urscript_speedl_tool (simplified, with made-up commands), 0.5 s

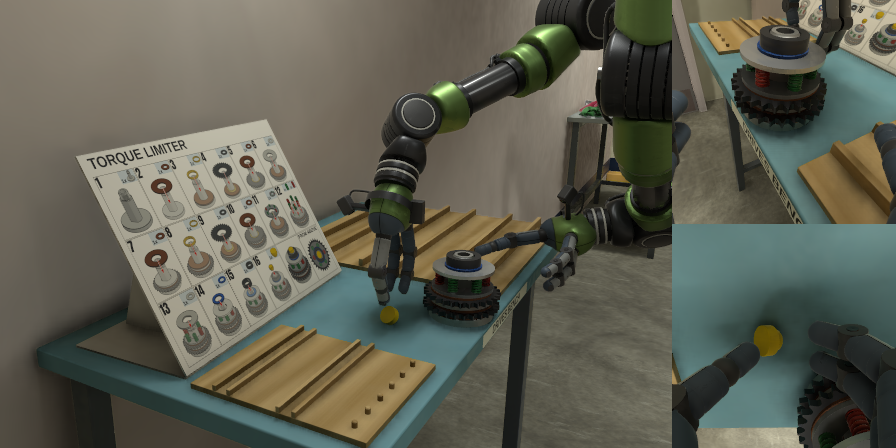R 78 343 860, 0 100 0, 43 0 90, 33, tips 0 -25 145, 12 25 147, -12 25 147. L 276 330 931, -85 26 -46, -48 0 88, 126, tips 0 73 146, 12 -72 147, -12 -73 146. Base. Camera 392, 0 28 96, 100 0 0

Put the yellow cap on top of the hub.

right: speedl(in_tool([0.001, 0.000, 0.014, 0.00, -0.01, -0.02]), a=5)
right: rq_move(188)
right: set_thumb([0.000, 0.000, 0.000])
right: set_index([0.000, 0.000, 0.000])
right: set_middle([0.000, 0.000, 0.000])
left: speedl(in_tool([0.000, -0.001, 0.000, 0.00, 0.00, 0.00]), a=5)
left: rq_move(1)
left: set_thumb([0.000, 0.000, 0.000])
left: set_index([0.000, 0.000, 0.000])
left: set_middle([0.000, 0.000, 0.000])
set_base([0.000, 0.000, 0.000])
